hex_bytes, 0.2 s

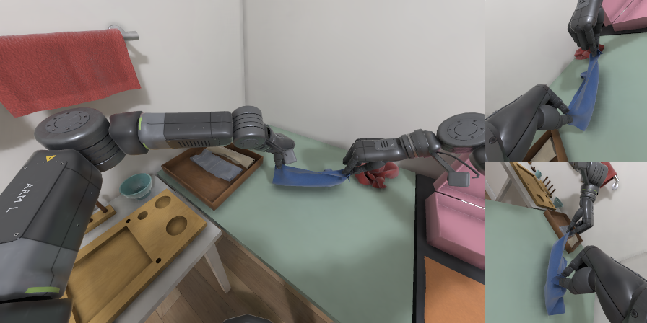R 303 356 344, -15 95 27, -94 -22 25, 0, tips 14 39 125, 16 52 126, 7 45 62, -10 43 56, -22 42 51. L 109 355 380, 7 99 13, -78 13 -61, 0, tips 13 -41 126, 16 -55 126, 7 -45 63, -10 -43 56, -22 -42 51. Base. Head 12 32. Camera 1262, -2 66 75, 100 4 0

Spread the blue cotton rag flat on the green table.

99278C8F483A82878AFFF8008008008008008008008008008008008008008008009079219297E27F1829FFF800800800800800800800800800800800800800800800800800800800800
